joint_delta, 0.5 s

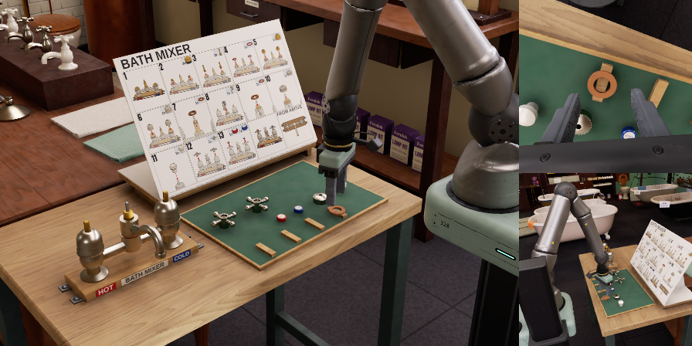R joints 50 29 -19 139 36 16 -37, 165 -304 885, 0 0 -100, 91 41 0, 54. Torso joints 582. Base. Camera 1186 677 1680, -56 -69 -47, -77 64 -1

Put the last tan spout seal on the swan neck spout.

R539521537502519471472500 B500500500
